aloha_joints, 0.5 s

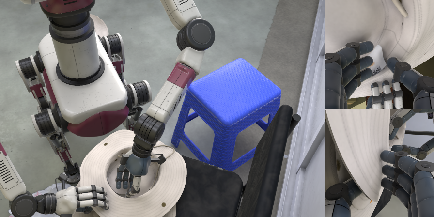R joints 66 22 80 31 -1 -58 -131, 629 -107 558, 16 91 -39, 7 38 92, 0, tips 0 -8 143, 23 10 145, 0 10 146, -23 7 145. L joints 69 17 93 69 62 42 48, 619 -19 560, 21 -43 -88, 96 -6 26, 19, tips 0 19 145, 23 -17 147, 0 -17 146, -23 -18 147. Torso joints 121. Camera 1187 -165 1651, -58 27 -77, 41 91 1
[1.202, 0.295, 1.618, 1.206, 1.085, 0.727, 0.834, 0.15, 0.000, 0.019, 0.145, 0.023, -0.017, 0.147, 0.000, -0.017, 0.146, -0.023, -0.018, 0.147, 1.152, 0.375, 1.392, 0.544, -0.010, -1.009, -2.290, 0.00, 0.000, -0.008, 0.143, 0.023, 0.010, 0.145, 0.000, 0.010, 0.146, -0.023, 0.007, 0.145, 0.121]

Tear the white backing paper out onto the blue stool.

[1.190, 0.272, 1.610, 1.193, 1.060, 0.717, 0.858, 0.16, 0.000, 0.019, 0.145, 0.023, -0.017, 0.147, 0.000, -0.017, 0.146, -0.023, -0.017, 0.147, 1.153, 0.376, 1.391, 0.545, -0.010, -1.008, -2.290, 0.00, 0.000, -0.003, 0.141, 0.023, 0.009, 0.145, 0.000, 0.006, 0.145, -0.023, 0.006, 0.145, 0.121]
